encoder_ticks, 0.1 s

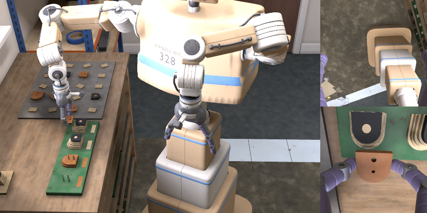R joints 55 81 -70 120 -79 -12 103, 247 -449 881, 0 1 -100, 91 41 0, 43, tips 0 -30 146, 0 30 146. L joints 131 12 -118 88 -72 40 -107, 412 161 1123, 0 0 -100, 0 -100 0, 126, tips 0 75 146, 0 -74 147. Torso joints 551. Base. Camera 1316 557 2022, -69 -38 -61, -46 89 -3
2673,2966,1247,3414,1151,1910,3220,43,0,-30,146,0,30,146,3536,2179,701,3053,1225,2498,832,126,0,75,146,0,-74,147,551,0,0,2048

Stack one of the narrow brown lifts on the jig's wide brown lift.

2823,2827,1134,3306,1115,1918,3257,29,0,-25,145,0,21,144,3534,2180,702,3055,1226,2497,833,126,0,75,146,0,-74,147,552,0,0,2048
